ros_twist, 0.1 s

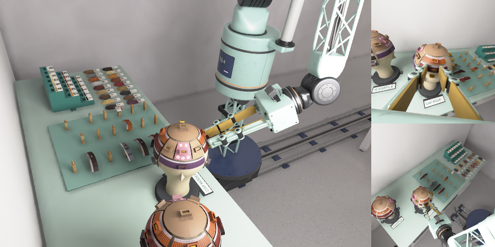R 584 540 250, 81 -31 -50, -36 -93 0, 38. Camera 1040 1067 788, -44 -68 -59, -87 49 8

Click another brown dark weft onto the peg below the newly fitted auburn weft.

twist: {linear: {x: -0.016, y: -0.038, z: 0.035}, angular: {x: 0.29, y: 0.44, z: 0.31}}
gripper: {position: 0.038}
